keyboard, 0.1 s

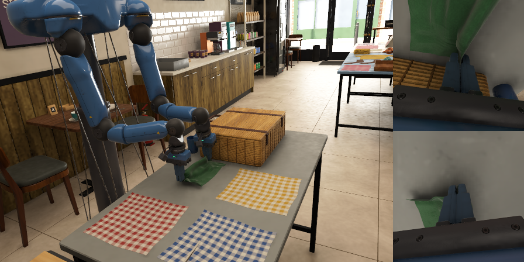R -114 615 1125, 0 100 0, -89 0 45, 3. L 10 612 1311, 10 98 19, -89 0 45, 6. Base. Camera 1451, -3 34 94, 100 7 0

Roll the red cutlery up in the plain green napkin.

R> r1 x3 L> a1 r1 x6
